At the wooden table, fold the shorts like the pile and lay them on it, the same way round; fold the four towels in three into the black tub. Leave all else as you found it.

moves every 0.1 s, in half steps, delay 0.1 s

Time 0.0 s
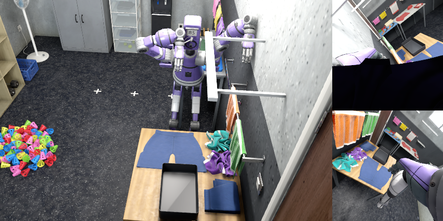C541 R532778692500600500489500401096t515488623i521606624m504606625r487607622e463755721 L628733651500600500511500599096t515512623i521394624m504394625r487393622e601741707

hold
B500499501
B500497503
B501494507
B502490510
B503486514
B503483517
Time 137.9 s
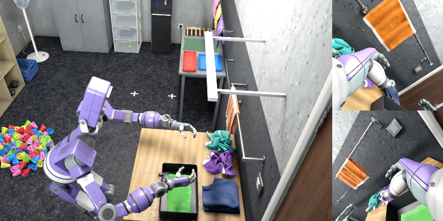C541 R541844516540508591591495460045t515516624i521577626m504578625r488578621e433852451 L549846590530495405405505470046t515484624i521423625m504423625r488422622e437856634

R505492525528504493500 L507498535467496496500
R503496521525504495500 L506498531470496497500
R501496518520504495500 L505498525477496497500
R502498511514502496500 L505498516486498499500
R501498506 L501498506493500500500
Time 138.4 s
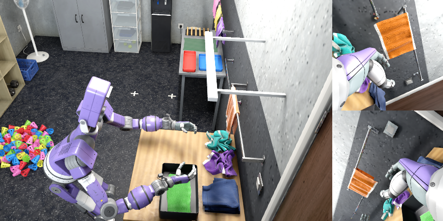C541 R542842522543485589590499456045t515516624i521577626m504578625r488578621e432861462 L550845599532471410406501466046t515484624i521423625m504423625r488422622e438860626

L501500502
hold
hold
B501501500
B503504500
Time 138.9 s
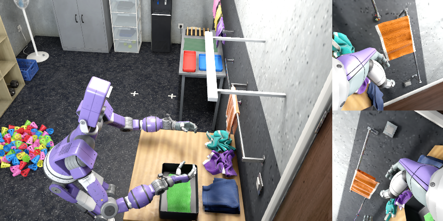C541 R542841522543483589590500456045t515516624i521577626m504578625r488578621e432861463 L550845599532469410406500466046t515484624i521423625m504423625r488422622e439861626

B506509500
B510515500
B515520500
R502502503 B518524500
B521528500
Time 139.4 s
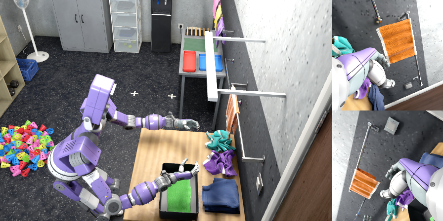C541 R549842530543483589590500456045t515516624i521577626m504578625r488578621e439861470 L557845607532469410406500466046t515484624i521423625m504423625r488422622e445860634

B523531500
B525534500
B527536500
B527537500
B527537500
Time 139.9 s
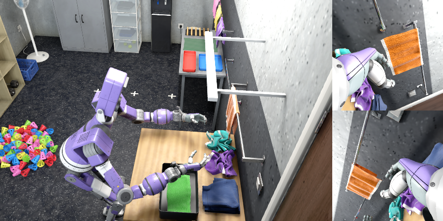C541 R564842547543483589590500456045t515516624i521577626m504578625r488578621e454861488 L572845624532469410406500466046t515484624i521423625m504423625r488422622e460860651

B527536499
B526535499
B524533500
B523531500
B521528500
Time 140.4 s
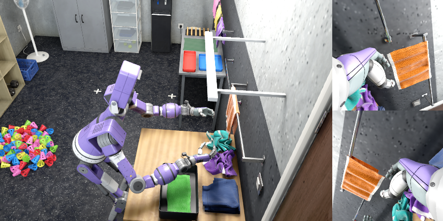C541 R579842564543483589590500456045t515516624i521577626m504578625r488578621e469861505 L588845641532469410406500466046t515484624i521423625m504423625r488422622e476860668

B517522500
B513518500
B510514500
B506508500
hold
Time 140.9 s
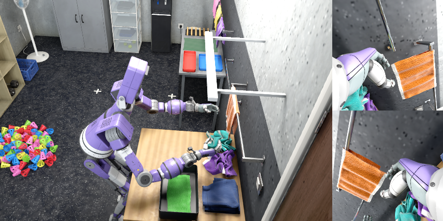C541 R587842573543483589590500456045t515516624i521577626m504578625r488578621e476861513 L595845650532469410406500466046t515484624i521423625m504423625r488422622e483860676

hold
hold
hold
hold
L500500500
